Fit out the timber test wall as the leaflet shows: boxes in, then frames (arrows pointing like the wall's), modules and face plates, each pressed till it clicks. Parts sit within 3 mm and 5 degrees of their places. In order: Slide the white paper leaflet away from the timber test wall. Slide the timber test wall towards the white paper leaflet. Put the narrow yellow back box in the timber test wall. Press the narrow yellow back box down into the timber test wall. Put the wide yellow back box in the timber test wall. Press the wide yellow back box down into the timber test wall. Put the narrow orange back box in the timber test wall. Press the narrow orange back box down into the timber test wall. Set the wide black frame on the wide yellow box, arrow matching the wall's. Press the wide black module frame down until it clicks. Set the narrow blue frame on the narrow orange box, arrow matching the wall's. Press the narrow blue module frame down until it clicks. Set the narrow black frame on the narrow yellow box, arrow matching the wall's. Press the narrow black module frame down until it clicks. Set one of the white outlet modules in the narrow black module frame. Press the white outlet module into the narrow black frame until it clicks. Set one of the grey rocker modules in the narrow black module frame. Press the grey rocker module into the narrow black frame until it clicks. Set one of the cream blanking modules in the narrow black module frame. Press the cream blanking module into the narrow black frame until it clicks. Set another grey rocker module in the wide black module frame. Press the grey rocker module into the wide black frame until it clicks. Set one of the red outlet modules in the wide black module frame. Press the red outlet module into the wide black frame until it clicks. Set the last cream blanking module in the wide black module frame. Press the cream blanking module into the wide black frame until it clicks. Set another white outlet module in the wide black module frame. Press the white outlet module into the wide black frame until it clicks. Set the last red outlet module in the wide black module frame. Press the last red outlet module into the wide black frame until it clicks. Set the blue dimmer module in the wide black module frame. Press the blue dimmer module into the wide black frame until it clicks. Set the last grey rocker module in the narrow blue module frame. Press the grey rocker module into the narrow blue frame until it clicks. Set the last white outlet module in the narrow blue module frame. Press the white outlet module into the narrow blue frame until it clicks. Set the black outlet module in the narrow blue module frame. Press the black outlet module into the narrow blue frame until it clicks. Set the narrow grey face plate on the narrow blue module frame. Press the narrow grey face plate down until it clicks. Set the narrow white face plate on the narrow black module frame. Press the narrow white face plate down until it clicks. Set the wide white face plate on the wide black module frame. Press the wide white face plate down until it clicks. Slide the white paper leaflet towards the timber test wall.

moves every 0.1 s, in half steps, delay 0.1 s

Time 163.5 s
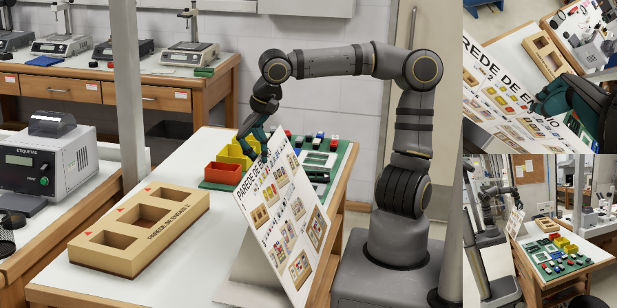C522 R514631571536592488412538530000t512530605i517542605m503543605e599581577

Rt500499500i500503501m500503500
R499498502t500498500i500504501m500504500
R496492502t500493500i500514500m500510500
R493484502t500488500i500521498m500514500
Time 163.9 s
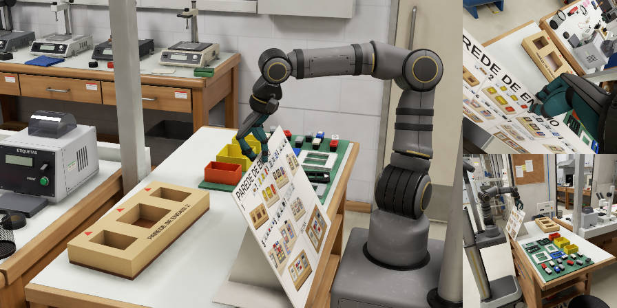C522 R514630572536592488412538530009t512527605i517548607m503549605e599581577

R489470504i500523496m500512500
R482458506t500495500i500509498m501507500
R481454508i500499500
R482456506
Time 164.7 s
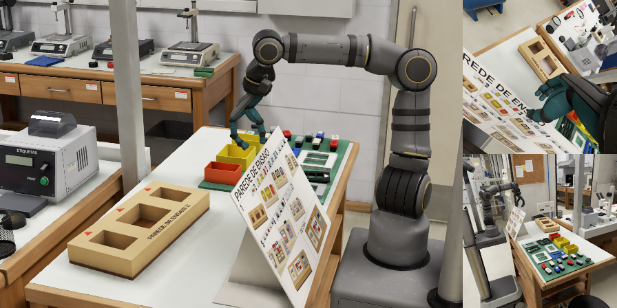C522 R510620573536592488412538530030t512518605i518561605m504560605e594579572

hold
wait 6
R482510506499500502500
R466520513500500503500t500498500i500503500m500503500
R448536519502502504500t500492500i500508500m500508500
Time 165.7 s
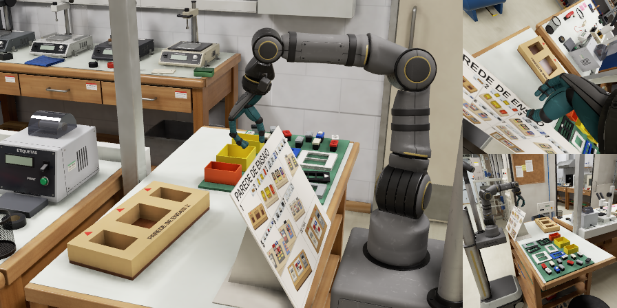C522 R510620573536593488412538530030t512518605i518560605m504560605e594579572

R440546523502502504500t500487500i500513500m500513500
R439550525502504507500m500510500
R426558530504504511500e408510363
R413574537504506514500
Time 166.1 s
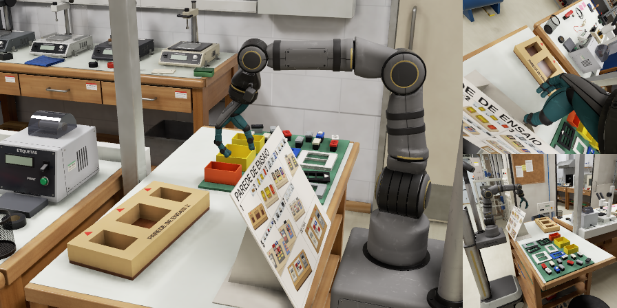C522 R500628576534593488412536531054t512506605i518573605m504573605e582578555

R398594543506508515500
R391608548506508515500
R391614548506508515500
R392616546506508515500
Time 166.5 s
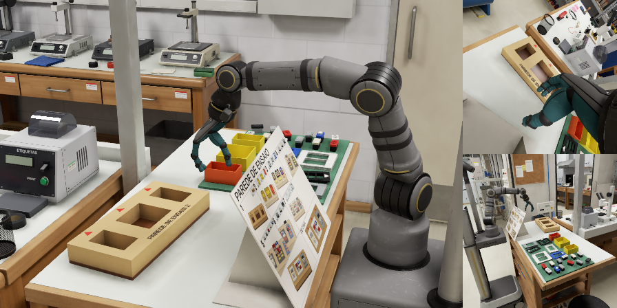C522 R484642582527596490411528535056t512505605i518574605m504573605e562585544

R395616543506508515500
R398616543504508514500
R410608537503506513500
R426596530502504510500
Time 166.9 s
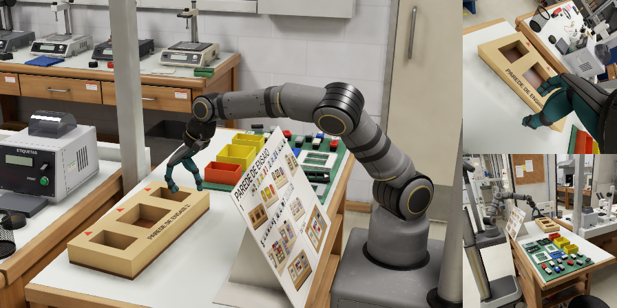C522 R467660590520598492411521540056t512505605i518574605m504573605e546597546

R449576521
R470556512501502506500
R485536506
R493524505
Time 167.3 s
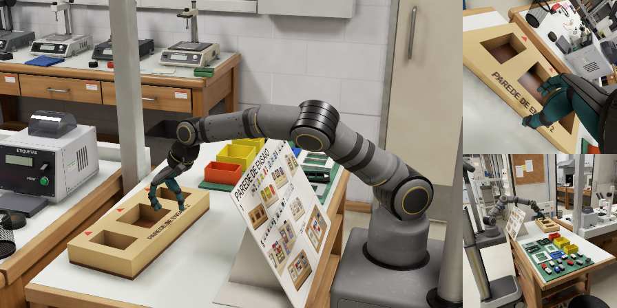C522 R459672593517598493411518541056t512505605i518574605m504573605e540603548

hold
R499506502
hold
hold
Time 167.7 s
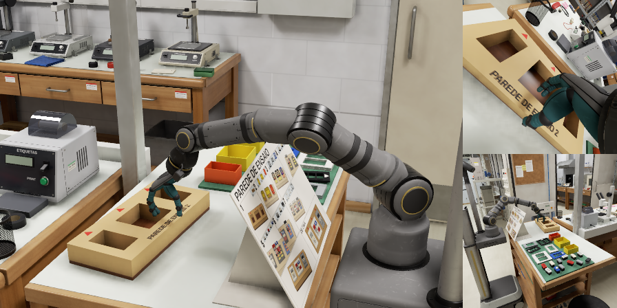C522 R458675593516598492411517541056t512505605i518574605m504573605e539604549

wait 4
R502498501e498504493
hold
hold
hold
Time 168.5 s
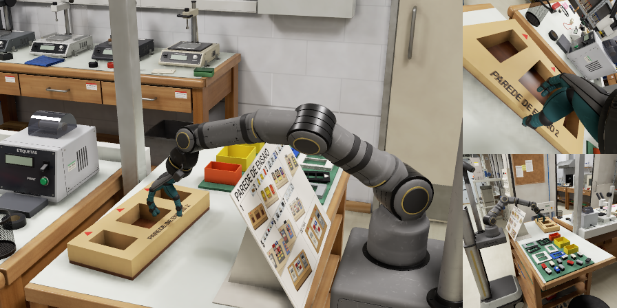C522 R458675593515599492411517541056t512505605i518574605m504573605e539604548

hold
R503510503
R503522503
R503536503
R500542503501502498500
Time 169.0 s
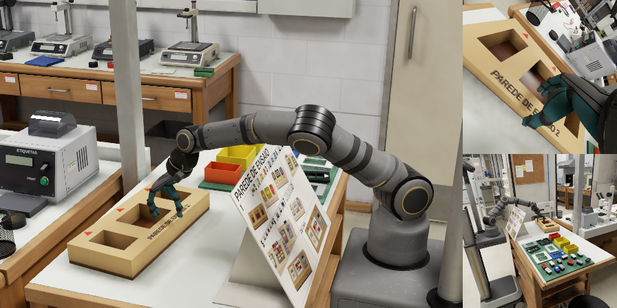C522 R458677593515599492411517541056t512505605i518574605m504573605e539605548

R500538503
R502530501t501502500i500497500m500497500
R502518501t501507500i500491500m500492500
R502510501t500511500i500487500m500488500
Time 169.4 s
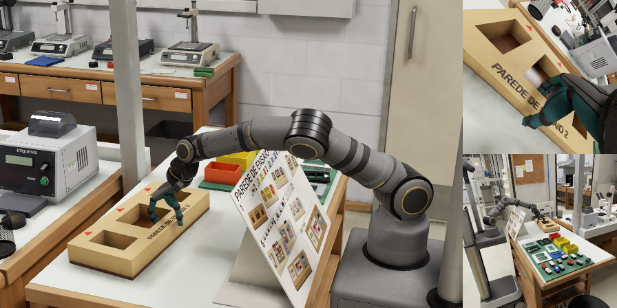C522 R458683593516598493411518542054t513506605i518572605m504572605e537607548

Rt500511500i500488500m500488500
Rt500506500i499500500m500499500
Rt501507499i499494499m500498499
Rt502524493i499483496m500492497
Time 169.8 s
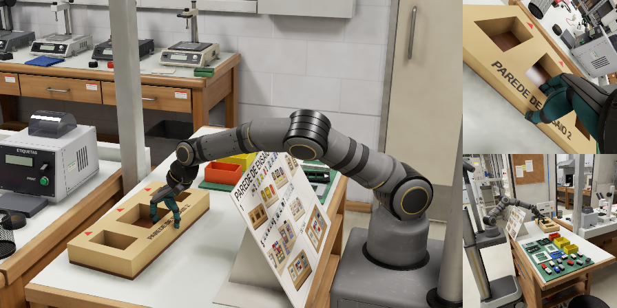C522 R458684594516598493411517542038t513514605i518565606m504565606e537607548

Rt504537485i499472491m500485495
Rt504538483i499471490m500484495
R504500501t505541480i500467487m500480494
R507500501
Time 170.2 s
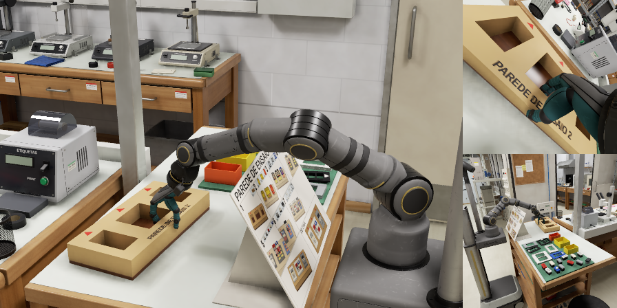C522 R458684593516599493411517542033t512517604i515563605m503564605e537607548

R514500499
R521500496t505538483i502470490m502482495
R528500494t504533487i502473492m502484496
R534500489t502527490i499475493m501485496
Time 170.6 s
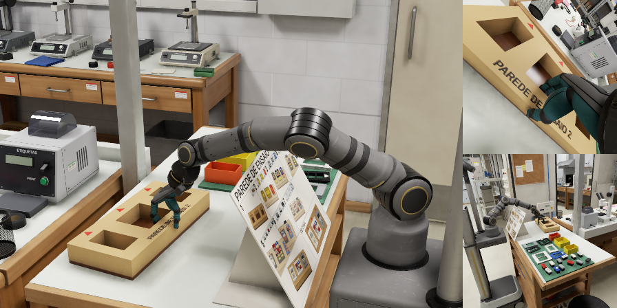C522 R459684594515599494411516542033t514519604i522565606m504565606e539605547

R540500486t500522493i495478494m499486496
R543500486t501520494i498479495m499486497
R544500487t502523492i499476494m500484496
R543500489t504532486i499468490m501480494
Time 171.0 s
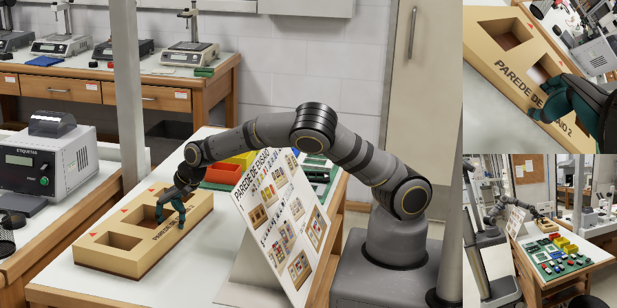C522 R463683592514599494411516542034t513520604i519567606m503568606e542602546

R537498489t505537482i498465488m501478493
R534498489t505537481i497464487m500477493
R526498493t505538480m500478493
R519498495t505538481i498466488
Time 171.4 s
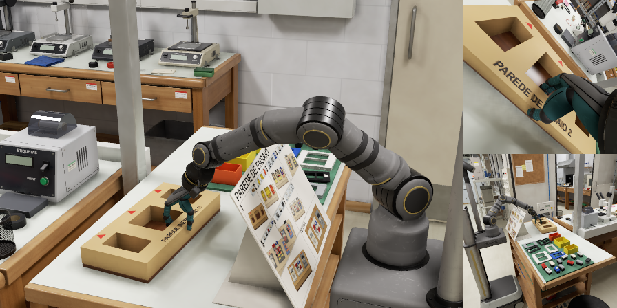C522 R468683590515599494411516542033t512520604i518566606m503567606e544599545

R515498497t505536483i499467489m501480494
Rt504533485i497469490
Rt503530487i492472491m499482495
Rt502526490i492474493m499484496
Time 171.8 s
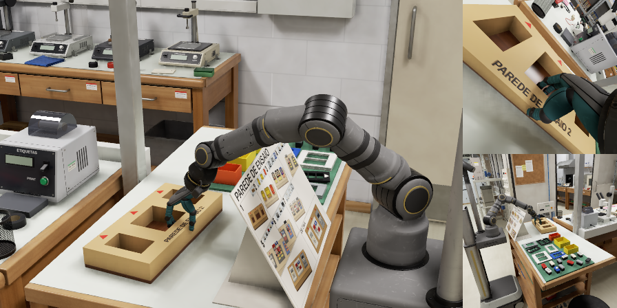C522 R468683590515599494411516542034t512520604i520566606m504567606e545598544

Rt504524491i497475493m500484496
Ri498475494
R504500501t502513497i498487498m500492499
R497502503t499500500i499500500m499500500
R496502505t500499500i500501500m500501500
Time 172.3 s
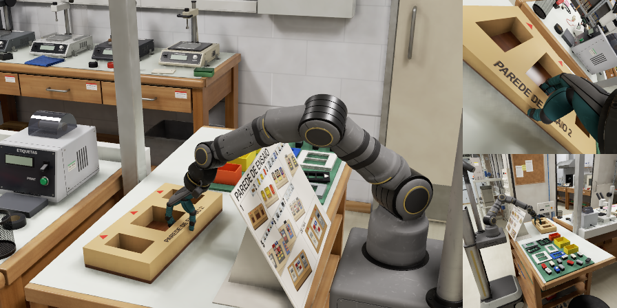C522 R468683590515599494411516542034t512520604i519566606m503567606e545598545

R496502505t500499500i500502500m500502500
Rt500499500i500502500m500502500
R497500503t500499500i500503500m500503500
R497494503t500490500i500507500m500507500
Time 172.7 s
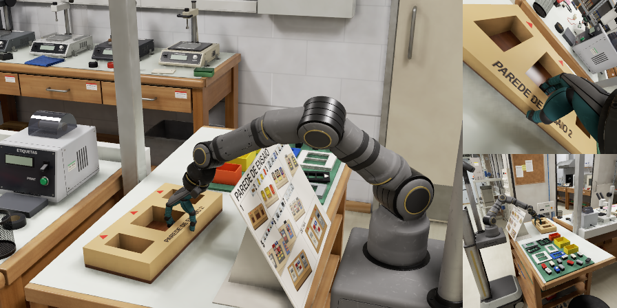C522 R468684590516598493411517542041t512516604i519569606m503569606e544600545

R499486502t501485499i500509499m501508499
R499472502t501488499i499505499m501505499
R502458501t501496500i499500500m500500499
R502452501i499497501m500497500
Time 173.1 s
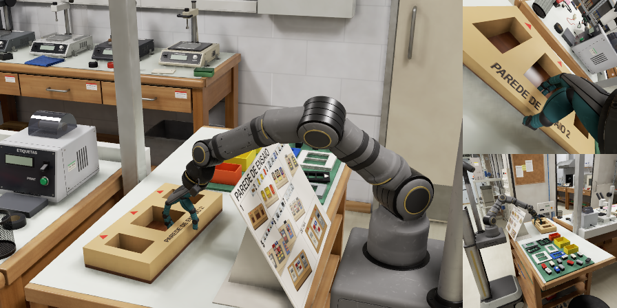C522 R468682590516598493411518542060t512504604i518577605m503577605e544599545

R502454501t500502501i500497500
R500466503
R499478502
hold
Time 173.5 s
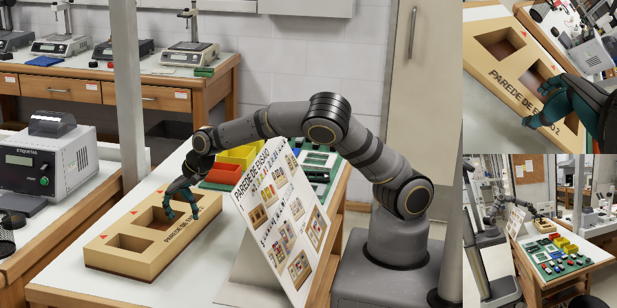C522 R468675590516598493411518542056t512504605i518573605m503574605e546597545

hold
hold
hold
R502496501
R502492501
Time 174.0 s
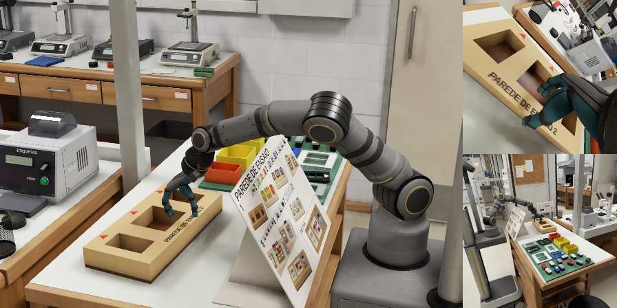C522 R468674590516598493411518542056t512505605i518573605m503574605e546597545

R500488500e502500494
R500488500e502500494
Re501502496
hold
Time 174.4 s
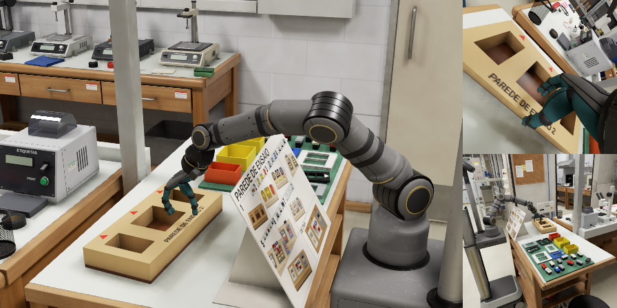C522 R468672590516598493411518542056t512505605i518573605m503574605e547597544

hold
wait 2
B500494500
B500483500
B499470500
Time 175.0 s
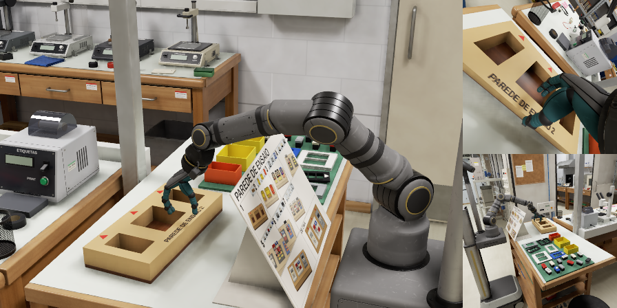C522 R468672590516598493411518542056t512505605i518573605m503574605e547597544

B499458501
B499447501
B499438501
B499432501
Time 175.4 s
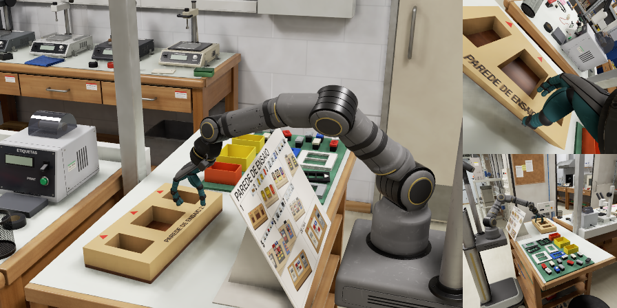C522 R473672604516598493411518542056t512505605i518573605m503574605e552597559

B499429501
B499429501
B499431501
B499435501
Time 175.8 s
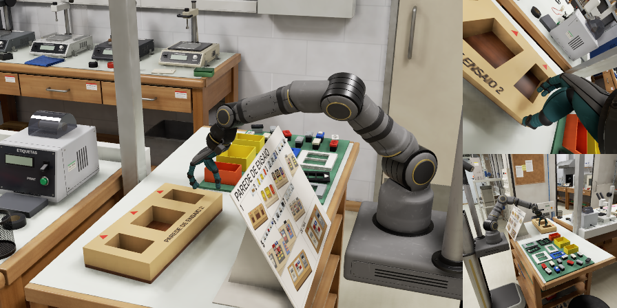C522 R482672630516598493411518542056t512505605i518573605m503574605e562597584

B499441500
B499450500
B499461501
B500474501
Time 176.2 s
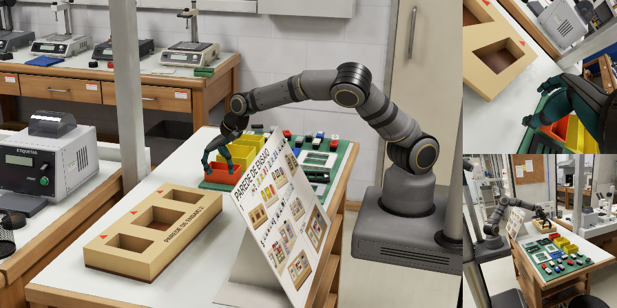C522 R491672652516598493411518542056t512505605i518573605m503574605e570597606

B500487500
hold
hold
hold
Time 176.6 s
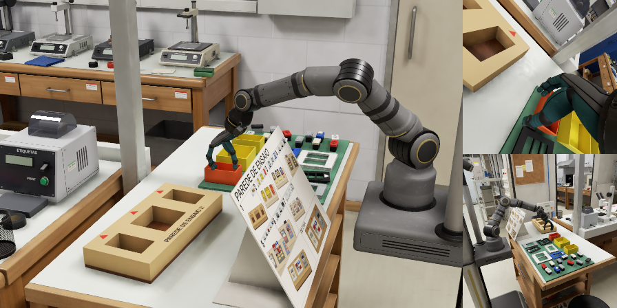C522 R493672658516598493411518542056t512505605i518573605m503574605e572597613

hold
hold
Rt500497500i500505500m500501500
Rt500487498i500516496m500510498
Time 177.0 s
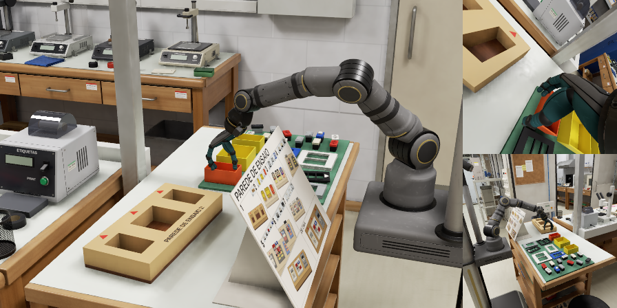C522 R493672658516598493411518542056t512505605i518573605m503574605e572597613

Rt500475493i500528490m500523494
Rt499470487i500530486m500531488
Rt499477487i500521488m500523490
Rt500487490m500516491
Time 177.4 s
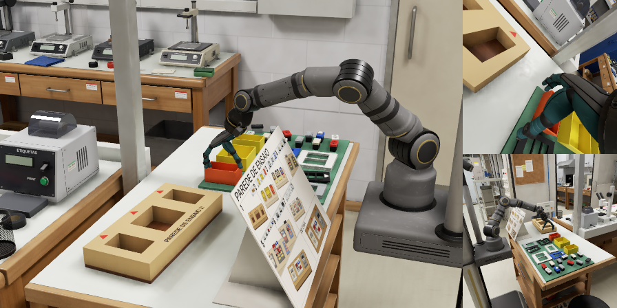C522 R493672658516598493411518542080t512478597i518604594m503600598e572597613

Rt501494494
Rt501498497
hold
R505496519
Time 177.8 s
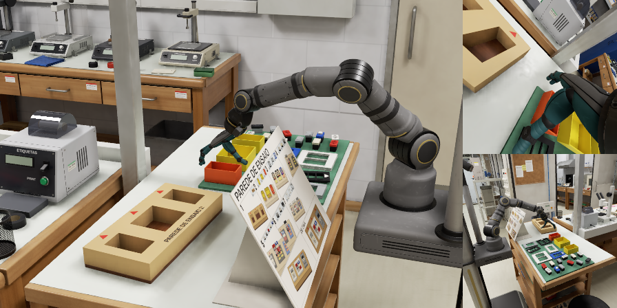C522 R493672658516598493411518542080t513469589i518610590m503610591e572597612

R510492542t500501502i500499502m500498502
R519492580500498503500t500505504i500495504m500494504
R526496614501496506500t500505504i500495504m500494504
R533500643504494508500t500504503i500494504m500494504
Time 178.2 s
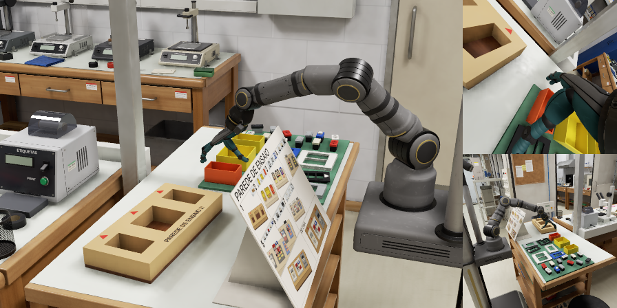C522 R494671663516598493411517541080t513470591i518608591m503609593e572596615

R537502660505494509500t500502502i500496503
R539504667504494511500e492512592
R543506669504494511500t500501501e493522597
R543506669504492511500e493532603
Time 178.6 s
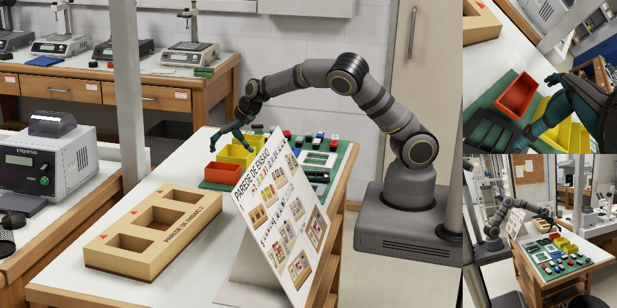C522 R500671687512599495409513539080t513475594i518602596m503603597e571596629

R541508668505492512500t500508505i500493504m500495502e499540608
R541506668505492512500t500501501i500501500m500501500e501550612
R541506665503494513500i500502500m500501500
R536506651502494510500i500503498
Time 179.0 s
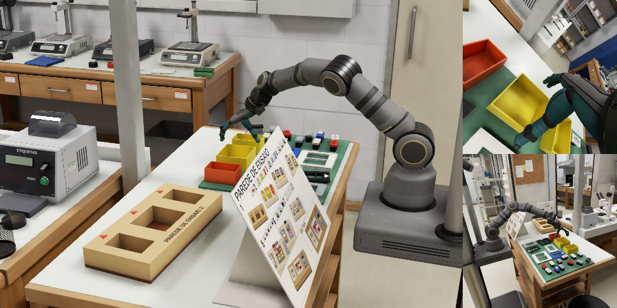C522 R506673714506600498406506535080t513479597i518599598m503600598e571602646

R533506630504496508500
R524506597
R517506568502498504500
R510506542
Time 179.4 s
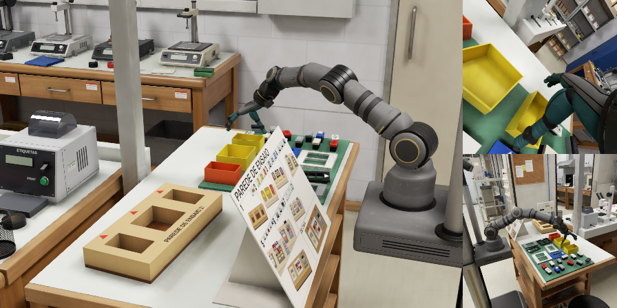C522 R512674738501600500405501532080t513477596i518602596m503602597e574616665

R505506525
R503504513
hold
hold
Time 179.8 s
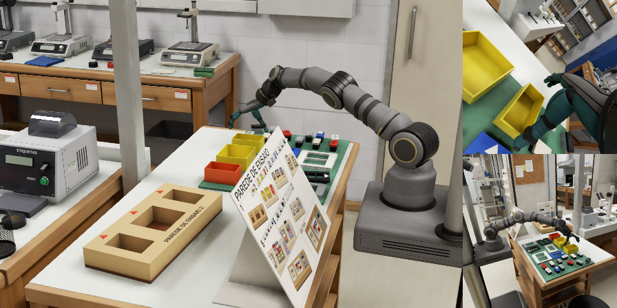C522 R513675742501600500405501532080t513476596i518602596m503602597e575619668

hold
R500508500502500501500
R501518498502502501500
R500530497
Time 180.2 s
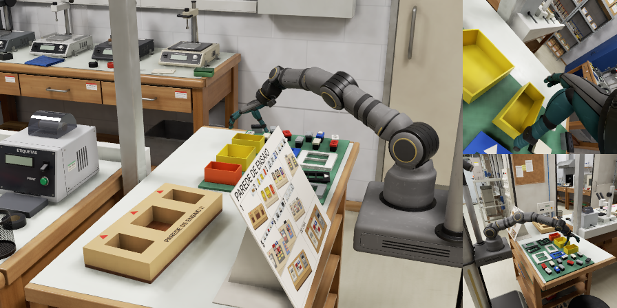C522 R513675742500600500405500532080t513476596i518602596m503602597e575619668

R500534497
R498532499
R500526500t500502502i500498502m500497502
R500516500t500508505i500492505m500492505
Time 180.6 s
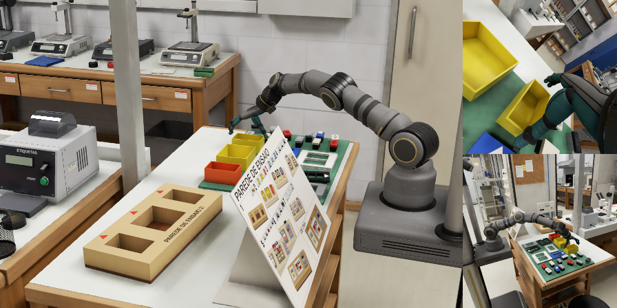C522 R513681742500600500405500532080t513477596i518602596m503602598e574620668

R500508500t500509506i500494505m500496503
R500504500t500504501i500498500m500499499
Rt500497498i500498501m500498501
Ri500497501m500496503
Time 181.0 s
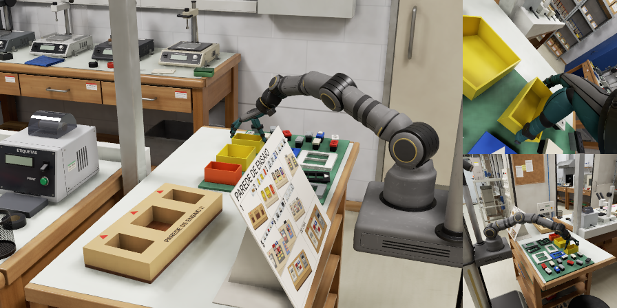C522 R513682742500600500405500532080t513483600i518597600m503597600e574620668

Ri500501500m500497503
Rm500496502
R500498500t500504501i500497501m500500499
R500492500t500508503i500494502m500499499
R500482500t500510504i500492503m500498500
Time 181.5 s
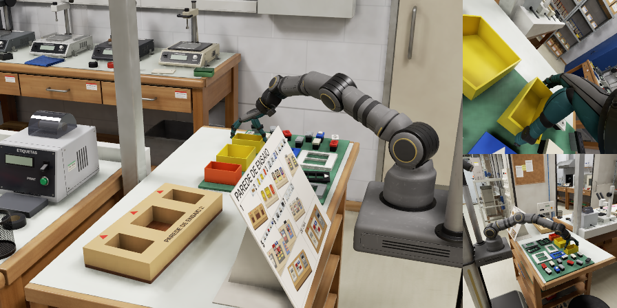C522 R513682742500600500405500532080t513483599i518594601m503594602e574620668

R500466500
R500450500t500508503i500494502m500497501
R500436500m500497501
R500430500i499493502
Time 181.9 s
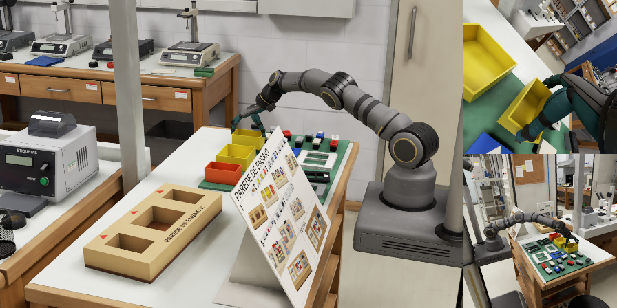C522 R513676742500600500405500532080t513484600i518593601m503594603e575618668

R501436498t500508502m500496501
R501450498
R500470500
hold
